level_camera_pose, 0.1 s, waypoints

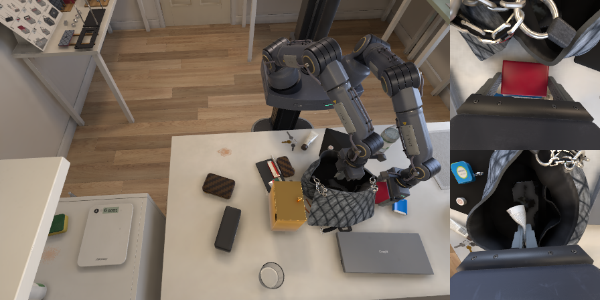R 443 886 423, 0 100 0, 10 0 -100, 4. L 634 973 388, -14 99 2, 16 0 99, 98. Base. Camera 1746, -1 85 52, 100 1 0
R611721356500600500510500400004 L659743347486599502516500599098 B500500500

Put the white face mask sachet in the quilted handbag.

R610727355500600500509500400006 L658743347486599502516500599095 B500500499
